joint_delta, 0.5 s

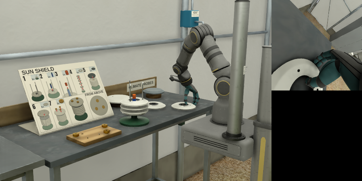R joints -5 29 -29 108 -18 49 95, 402 -204 859, -4 19 -98, -27 -95 -17, 44, tips 13 11 104, 20 68 105, 5 68 105. Torso joints 515. Base. Camera -687 1350 1355, 68 -70 -22, -72 -70 0

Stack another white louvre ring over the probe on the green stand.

R501504500501501495502490t500507500i500494500m500494500 B500500500
